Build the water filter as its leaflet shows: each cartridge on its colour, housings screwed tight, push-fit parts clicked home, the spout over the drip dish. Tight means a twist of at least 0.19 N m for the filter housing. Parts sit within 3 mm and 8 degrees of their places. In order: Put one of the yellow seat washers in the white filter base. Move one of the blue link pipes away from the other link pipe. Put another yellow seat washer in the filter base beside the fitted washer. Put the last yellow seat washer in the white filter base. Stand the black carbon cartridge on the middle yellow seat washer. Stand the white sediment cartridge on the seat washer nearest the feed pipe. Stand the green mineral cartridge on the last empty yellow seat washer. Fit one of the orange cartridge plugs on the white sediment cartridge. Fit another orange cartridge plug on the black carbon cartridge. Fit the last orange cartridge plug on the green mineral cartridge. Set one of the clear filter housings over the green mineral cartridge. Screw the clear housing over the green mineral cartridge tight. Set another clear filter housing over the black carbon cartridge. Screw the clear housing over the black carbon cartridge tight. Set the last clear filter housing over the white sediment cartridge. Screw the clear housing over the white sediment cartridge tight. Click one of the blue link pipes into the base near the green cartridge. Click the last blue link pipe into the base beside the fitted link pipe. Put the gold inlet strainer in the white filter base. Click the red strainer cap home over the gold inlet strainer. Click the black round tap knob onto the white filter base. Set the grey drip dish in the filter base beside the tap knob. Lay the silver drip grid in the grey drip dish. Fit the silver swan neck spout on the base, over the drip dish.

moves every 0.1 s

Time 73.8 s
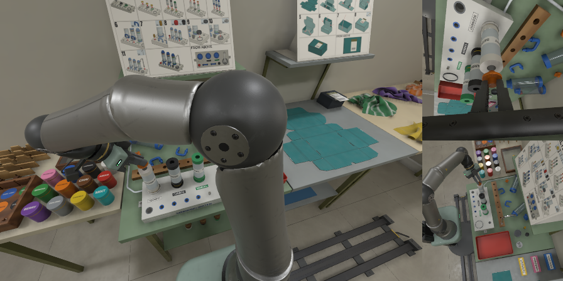C544 R445602331538584539427501569012e506526284

R500506500
R501511500
R501512500
R500511500
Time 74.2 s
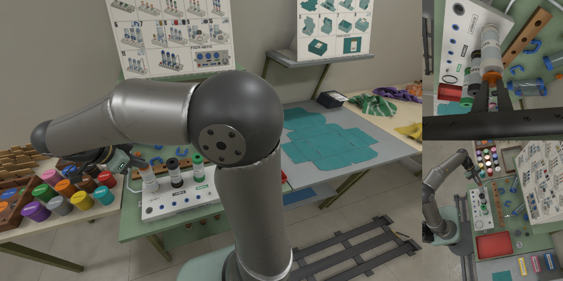C544 R446605331538584539427500569012e506527285

hold
R500502500
hold
hold
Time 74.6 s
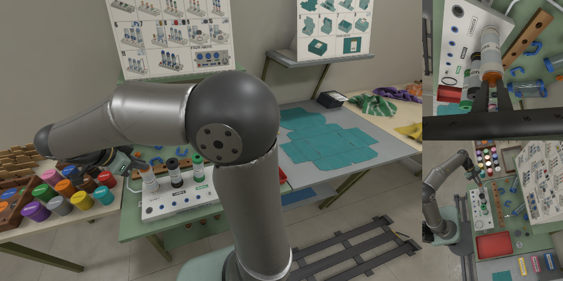C544 R446607331538584539427500569012e505527285

R500501500500500500511
hold
hold
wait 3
R498492499
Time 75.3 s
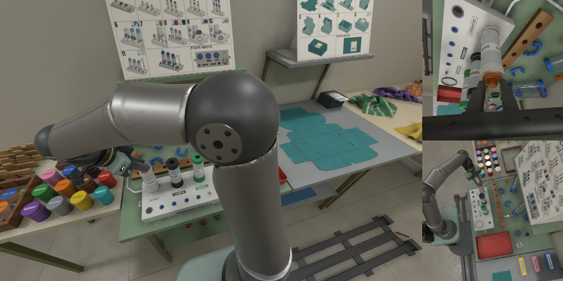C544 R446607331538584539427500569023e505527285

R494485501501501501500
R483484511502505505500
R472489523502510508503
R465503534503513510500e477515531
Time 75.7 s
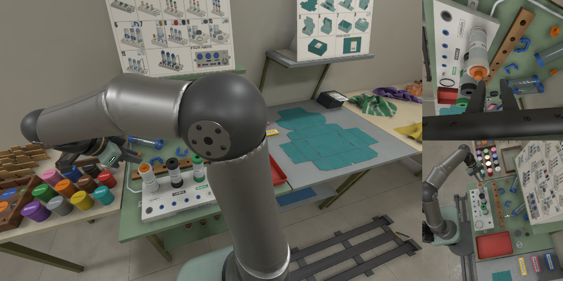C544 R438601336535585538433494574026e502529289

R463516539504515512500e473520535
R463524542504517513500
R464528541504517513503
R465532539503517513500
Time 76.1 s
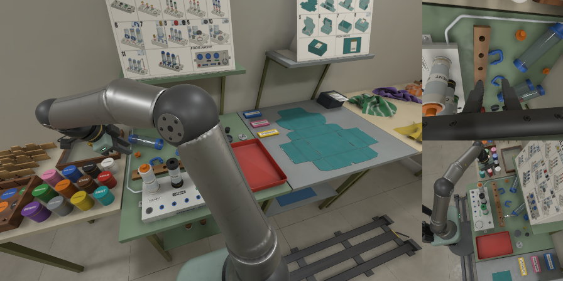C544 R422610354528589535456479588029e489539304

R466534537503517513500
R467537536502517513500
R470539533502516512500
R479537527502512509500
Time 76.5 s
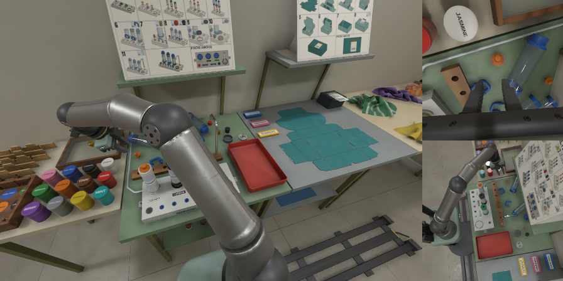C544 R408626370520593531485471595029e477554314

R488530518501508506503
R495517510
hold
hold
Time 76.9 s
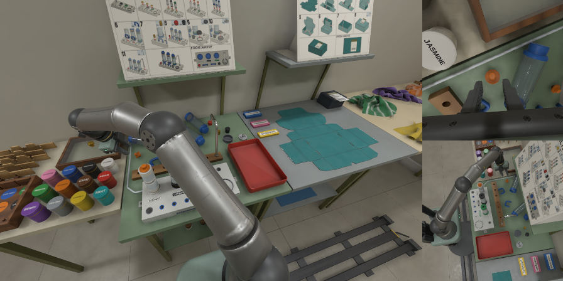C544 R405635375518594531494470595032e473560318

hold
hold
hold
R502512503
R504523507
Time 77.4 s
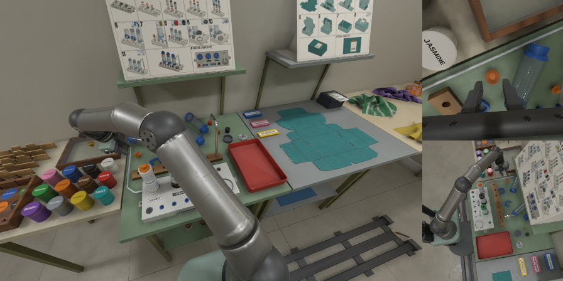C544 R405636375518594531493470595032e473560319

R504526509
R504523507
R503517505
R502510504
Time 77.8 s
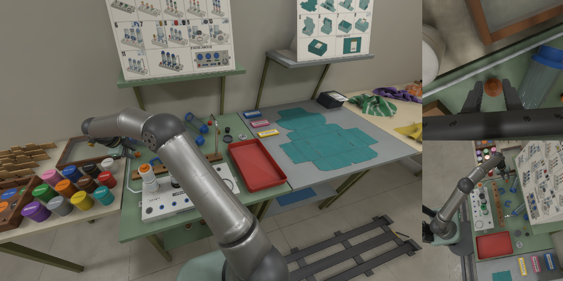C544 R407647378518594531493470595032e473564321

hold
R501502500500501500500
R500501500500501500475
hold
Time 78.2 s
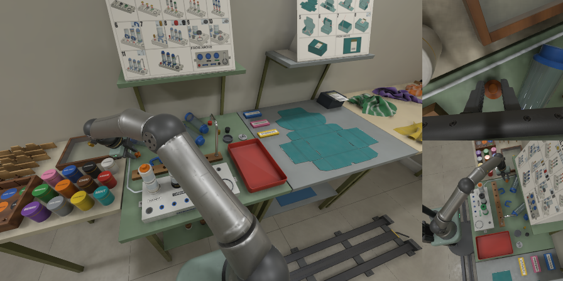C544 R407648379518594531494470595015e473564321

hold
hold
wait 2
R501491500
R502480499500500501500
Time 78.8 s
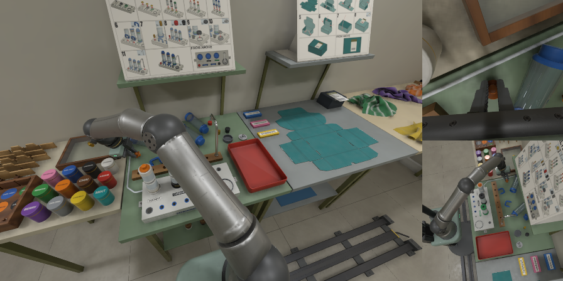C544 R407646379518594531494470595014e473564321

R505467496500500503500
R510458492499501505500
R518454486498502509500
R525455481497502513500
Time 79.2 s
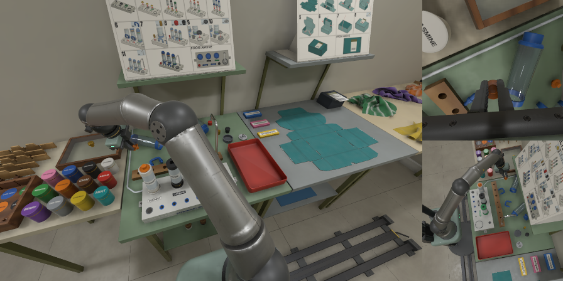C544 R412629375510595529498471596014e483551317

R530458478497503515500e553456477
R532462476497503515500e553460471
R534466474496503515500
R536468472495503515500
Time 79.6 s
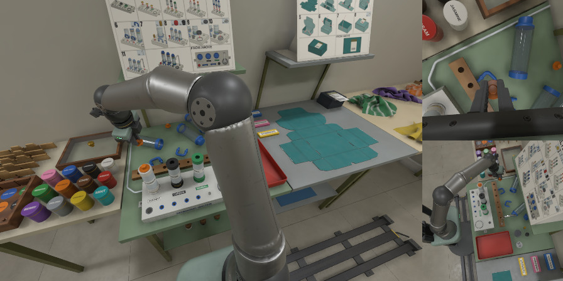C544 R426612365489596525509476597014e506533303

R539472472495503515500
R540475470495503515500
R541480469495503515500
R542484469494502515500
